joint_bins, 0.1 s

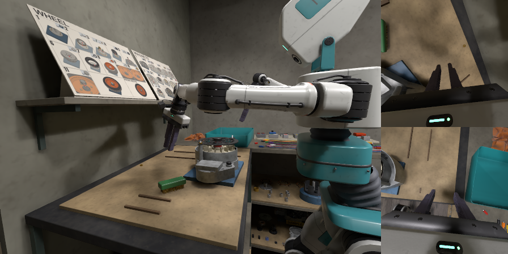R joints 115 76 -86 122 -84 93 -141, 428 -320 1064, 38 5 -92, 14 -99 0, 60. L joints 95 28 -86 73 -101 80 -57, 647 156 975, 36 -5 -93, 91 -22 36, 23. Torso joints 331. Base. Camera 154 806 1153, 50 -86 -11, -87 -50 -3

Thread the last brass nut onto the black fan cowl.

128 128 128 128 128 128 128 120 123 128 129 125 118 118 163 46 128 128 128 128
